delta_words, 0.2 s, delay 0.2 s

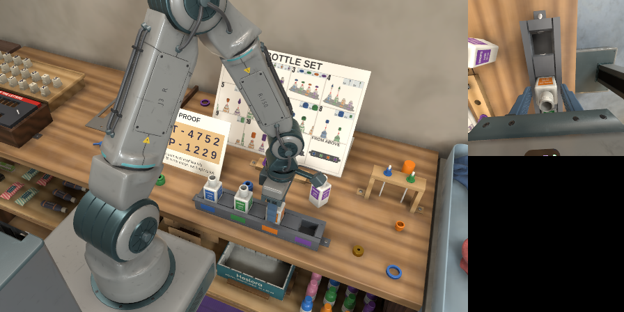R 103 765 636, -1 100 0, -41 0 -91, 54. Base. Camera 832, 0 68 73, 100 0 0

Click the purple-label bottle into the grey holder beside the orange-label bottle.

R right 26 up 63 away 15 cw 5 B500500500
